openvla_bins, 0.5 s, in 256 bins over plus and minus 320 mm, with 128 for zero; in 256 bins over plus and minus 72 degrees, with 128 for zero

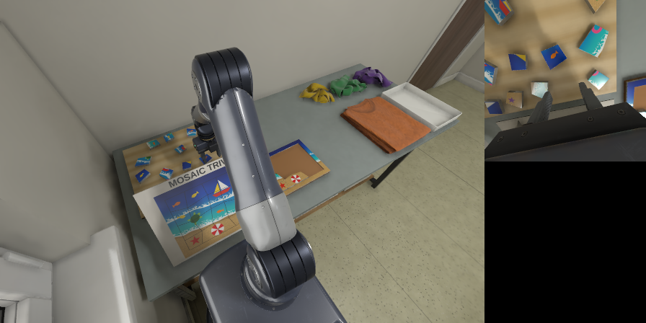R -128 -19 887, 1 62 79, 84 -43 33, 55. Base. Head -29 53. Camera 1590, 0 -60 -80

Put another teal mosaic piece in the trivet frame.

106 151 130 121 152 155 128 128 128 128 128 128
